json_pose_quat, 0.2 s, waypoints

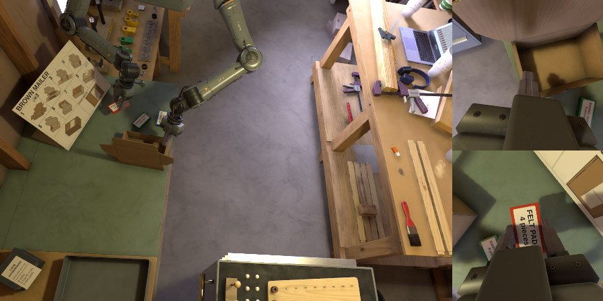R 411 -121 943, 37 -29 -88, -61 -79 0, 50. L 581 162 986, 50 -20 -84, -37 -93 0, 0. Base. Camera 1180 365 2238, -45 6 -89, -17 97 15
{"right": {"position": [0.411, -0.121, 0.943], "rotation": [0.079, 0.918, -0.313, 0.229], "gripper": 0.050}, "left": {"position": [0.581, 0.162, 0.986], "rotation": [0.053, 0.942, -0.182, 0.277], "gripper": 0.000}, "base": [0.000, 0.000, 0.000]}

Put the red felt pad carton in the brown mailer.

{"right": {"position": [0.438, -0.088, 0.967], "rotation": [0.055, 0.946, -0.215, 0.236], "gripper": 0.040}}
